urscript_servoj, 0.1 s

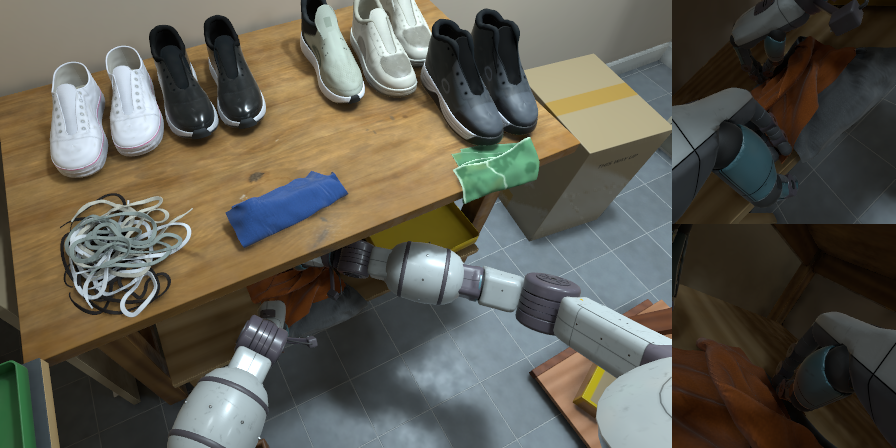R joints 93 11 -64 68 26 -21 21, 960 202 379, 37 33 -87, 65 58 50, 0, tips 21 58 151, 31 67 155, 6 63 154. L joints 91 61 -66 108 48 -55 35, 759 285 390, -10 3 -99, -95 28 11, 28, tips 21 -33 153, 29 -82 155, 6 -82 154. Torso joints 89. Base. Camera 343 345 1495, 50 -25 -83, -43 -90 1
servoj([1.6195, 0.1898, -1.1252, 1.1952, 0.4602, -0.3643, 0.3684]) # right
rq_move(255) # right
set_thumb([0.021, 0.058, 0.151]) # right
set_index([0.031, 0.067, 0.155]) # right
set_middle([0.006, 0.063, 0.154]) # right
servoj([1.5818, 1.0637, -1.1474, 1.8919, 0.8357, -0.9533, 0.6096]) # left
rq_move(194) # left
set_thumb([0.021, -0.033, 0.153]) # left
set_index([0.029, -0.082, 0.155]) # left
set_middle([0.006, -0.082, 0.154]) # left
set_torso([0.089])
set_base([0.000, 0.000, 0.0000])

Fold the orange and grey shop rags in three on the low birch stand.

servoj([1.6194, 0.1872, -1.1281, 1.1860, 0.4622, -0.3594, 0.3667]) # right
set_thumb([0.024, 0.078, 0.143]) # right
set_index([0.030, 0.051, 0.148]) # right
set_middle([0.007, 0.056, 0.150]) # right
servoj([1.6071, 1.0317, -1.1410, 1.8726, 0.8458, -0.9851, 0.6017]) # left
